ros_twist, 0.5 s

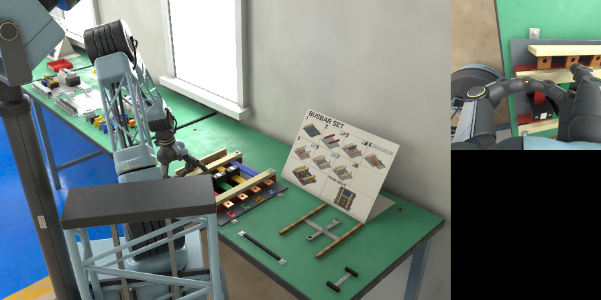R 676 -72 70, 10 -17 -98, 51 -84 19, 6, tips 0 -15 157, 30 95 176, 0 14 160, -30 101 174. Base. Camera -883 -93 1066, 86 -9 -49, -13 -99 -4

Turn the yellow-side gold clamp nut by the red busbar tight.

twist: {linear: {x: 0.000, y: 0.000, z: 0.000}, angular: {x: -0.01, y: -0.01, z: -0.83}}
gripper: {position: 0.000}
thumb: {thumb_x: 0.000, thumb_y: 0.000, thumb_z: 0.000}
index: {index_x: 0.000, index_y: 0.000, index_z: 0.000}
middle: {middle_x: 0.000, middle_y: 0.000, middle_z: 0.000}
ring: {ring_x: 0.000, ring_y: 0.000, ring_z: 0.000}
cmd_vel: {linear: {x: 0.000, y: 0.000}, angular: {z: 0.000}}
